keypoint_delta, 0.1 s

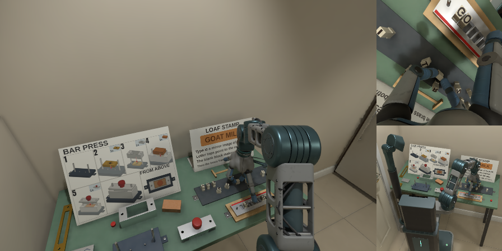R 231 660 578, 0 100 0, -95 0 -31, 15, tips 0 -17 157, 124 0 138, 0 17 158, -124 0 138. Base. Camera 1474, 0 53 85, 100 0 0

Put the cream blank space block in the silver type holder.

R500500500485500495515500504t500505500i500500500m500495500r500500500 B500500500
